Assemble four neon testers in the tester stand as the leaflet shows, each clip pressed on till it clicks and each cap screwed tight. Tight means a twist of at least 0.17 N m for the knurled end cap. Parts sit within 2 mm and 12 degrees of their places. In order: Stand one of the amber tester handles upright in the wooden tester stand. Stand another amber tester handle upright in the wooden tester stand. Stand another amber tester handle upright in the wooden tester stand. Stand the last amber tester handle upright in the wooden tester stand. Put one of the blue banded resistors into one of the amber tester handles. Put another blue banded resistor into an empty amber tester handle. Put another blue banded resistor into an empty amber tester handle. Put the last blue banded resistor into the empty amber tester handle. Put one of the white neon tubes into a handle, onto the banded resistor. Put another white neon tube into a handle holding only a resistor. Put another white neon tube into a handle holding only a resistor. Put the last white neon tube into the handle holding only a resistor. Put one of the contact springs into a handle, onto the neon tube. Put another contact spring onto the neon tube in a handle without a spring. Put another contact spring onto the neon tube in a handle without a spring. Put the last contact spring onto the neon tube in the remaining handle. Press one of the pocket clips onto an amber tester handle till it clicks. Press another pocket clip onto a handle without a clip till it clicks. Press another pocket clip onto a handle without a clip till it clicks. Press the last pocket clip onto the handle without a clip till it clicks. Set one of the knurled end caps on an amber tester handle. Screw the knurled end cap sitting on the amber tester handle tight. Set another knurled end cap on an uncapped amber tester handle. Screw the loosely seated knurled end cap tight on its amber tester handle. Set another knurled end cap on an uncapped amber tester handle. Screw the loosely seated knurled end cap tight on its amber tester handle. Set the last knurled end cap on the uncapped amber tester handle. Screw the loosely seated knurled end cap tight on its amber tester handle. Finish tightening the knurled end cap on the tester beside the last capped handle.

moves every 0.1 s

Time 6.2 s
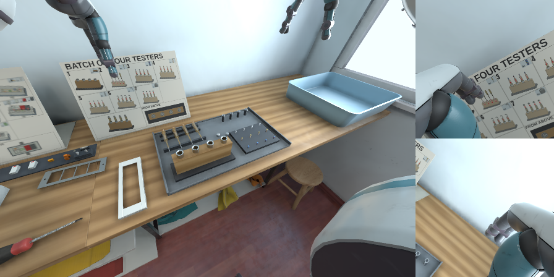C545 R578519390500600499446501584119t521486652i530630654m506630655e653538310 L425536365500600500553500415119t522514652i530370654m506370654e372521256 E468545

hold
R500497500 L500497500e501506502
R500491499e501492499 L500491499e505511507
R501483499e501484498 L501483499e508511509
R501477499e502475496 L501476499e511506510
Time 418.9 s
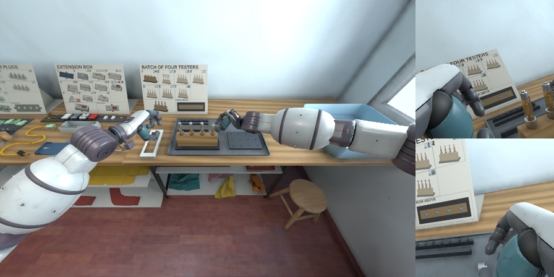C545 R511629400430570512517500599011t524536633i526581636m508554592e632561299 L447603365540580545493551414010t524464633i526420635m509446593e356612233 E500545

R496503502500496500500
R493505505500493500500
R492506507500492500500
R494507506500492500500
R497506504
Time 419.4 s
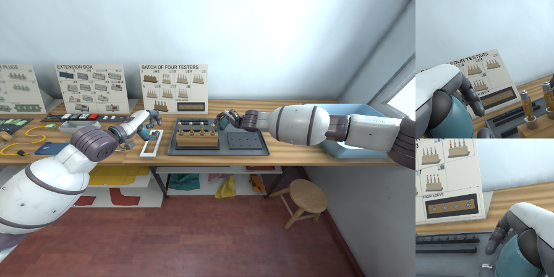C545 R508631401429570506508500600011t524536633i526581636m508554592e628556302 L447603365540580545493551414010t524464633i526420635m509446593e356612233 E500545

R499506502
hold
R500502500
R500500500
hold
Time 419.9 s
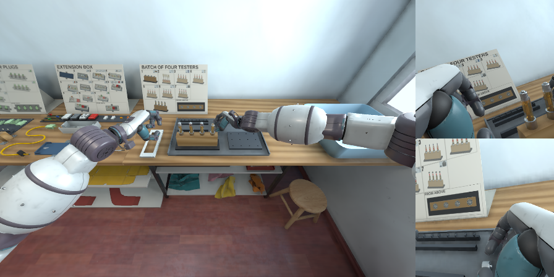C545 R507633402429570504505500600011t524536633i526581636m508554592e627556303 L447603365540580545493551414010t524464633i526420635m509446593e356612233 E500545

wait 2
R500502500
R500503500
R500504500
R500503500
R500503500
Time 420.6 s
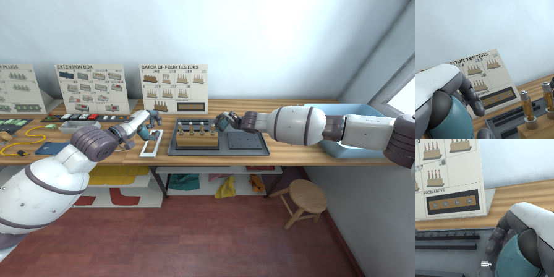C545 R507634402429570504505500600011t524536633i526581636m508554592e627557303 L447603365540580545493551414010t524464633i526420635m509446593e356612233 E500545

R500502500
hold
hold
hold
Rt500504500i500496500
Rt500506500i500495500
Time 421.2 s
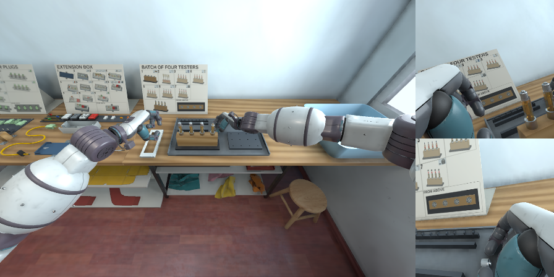C545 R507634402429570504505500600010t524537633i526580636m508554592e627558303 L447603365540580545493551414010t524464633i526420635m509446593e356612233 E500545

Ri500495500
Ri501495500
Ri501495500
Rt500502500i500495500
Rt500503500i500495500
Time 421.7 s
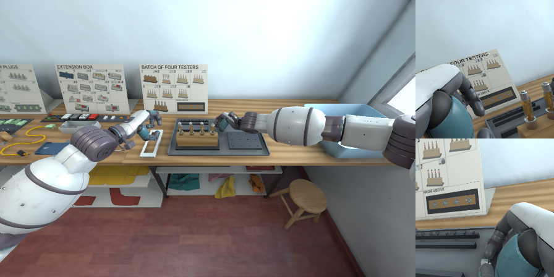C545 R507634402429570504505500600000t524542634i527571636m508554592e627558303 L447603365540580545493551414010t524464633i526420635m509446593e356612233 E500545

Rt500499500i500499500
Rt501501498i501498498
Rt501504498i501496497m500500496
Rt501505497i501495497
Rt500503499i500497499m500500496
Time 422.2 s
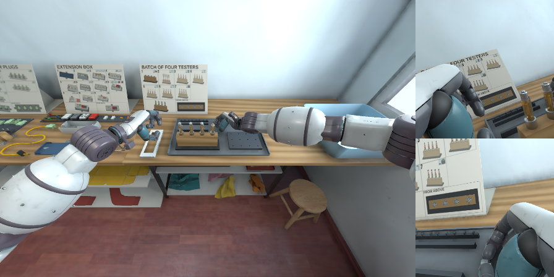C545 R507634402429570504505500600000t524542633i527570635m508555589e627558303 L447603365540580545493551414010t524464633i526420635m509446593e356612233 E500545

R500498500t500502499i500498499m500500496e499494502
R500493500m500500496e500490502
R499490501500499498500m500500496e499484504
R499490501500497496500t500503499i501497498m500500497
R499491502501493491500e490465512
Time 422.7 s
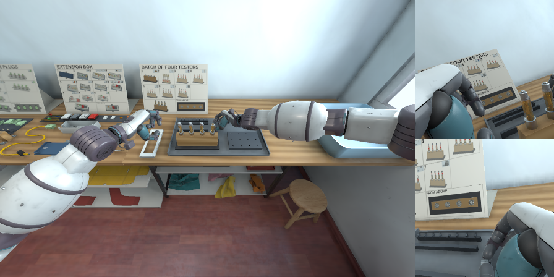C545 R507631402431573502502500600000t524542633i527570635m509555583e626552305 L447603365540580545493551414010t524464633i526420635m509446593e356612233 E500545

R499489503502489484500e482451517
R498487504502486478500t500504499i500496499e472438521
R498486504502484474500i500496498m500501498e468441520
R498487504504481474500t501505498i501495498m500501497e468453517
R498491503507478476500t501506498i501494497e476469511
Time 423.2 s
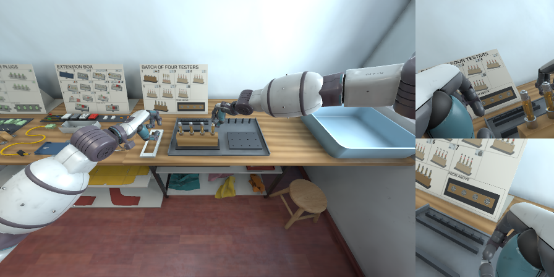C545 R509627404461592493478498598000t524542633i527570636m509556581e614528313 L447603365540580545493551414010t524464633i526420635m509446593e356612233 E500545

R498493503509475480500m500500498e487490506
R499497501511473484500t500507497e496505503
R499496502512471487500t500506497
R499500500512470487500
R498498501512471488500i501493496
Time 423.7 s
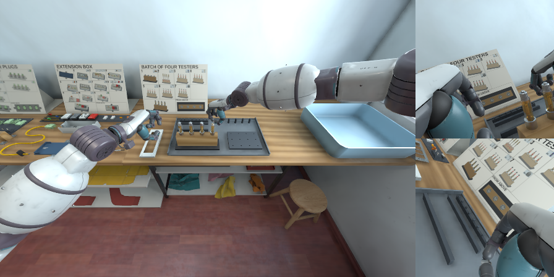C545 R509624405492600503431492572000t524542633i527570636m509556579e611527315 L447603365540580545493551414010t524464633i526420635m509446593e356612233 E500545

R498499501512471488500
R499500501512471488500e498513502
R499501500512471487500
R499502500515473488500
R500505499519477490500
